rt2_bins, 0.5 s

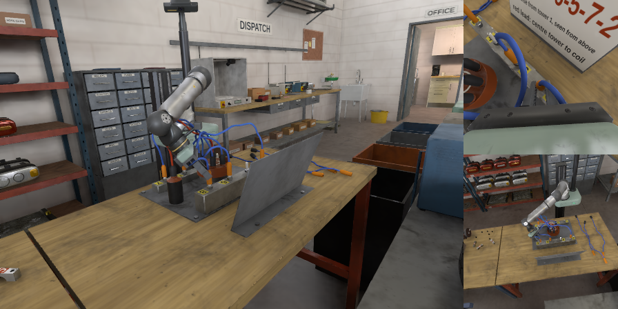R 618 -340 128, 38 46 -80, 77 -64 0, 16. Base. Camera 1258 -888 444, -66 69 -29, 73 68 -5

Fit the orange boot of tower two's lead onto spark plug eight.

0 129 129 128 129 126 131 194 128 128 128
